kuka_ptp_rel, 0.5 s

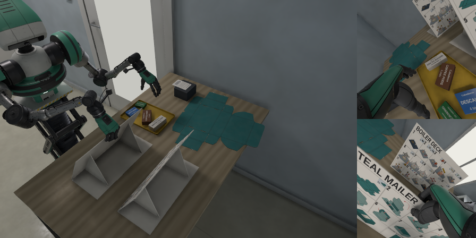R joints 79 6 -59 61 49 -89 36, 602 11 1053, -24 -3 -97, 96 15 -24, 0, tips 16 37 123, 21 49 125, 4 49 124, -13 48 122, -28 50 109. L joints 6 23 32 117 32 -94 -11, 421 441 969, -1 0 -100, -100 -8 1, 96, tips 15 12 123, 21 -106 124, 4 -106 125, -13 -107 122, -28 -104 102. Torso joints 315. Base. Camera 1378 -418 1931, -47 56 -69, 77 63 -1

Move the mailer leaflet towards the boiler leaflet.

R: PTP_REL {A1 -1.71, A2 6.06, A3 -0.25, A4 15.14, A5 0.83, A6 -4.46, A7 6.50}
L: PTP_REL {A1 -0.01, A2 -0.02, A3 -0.04, A4 -0.09, A5 -0.04, A6 0.08, A7 -0.03}
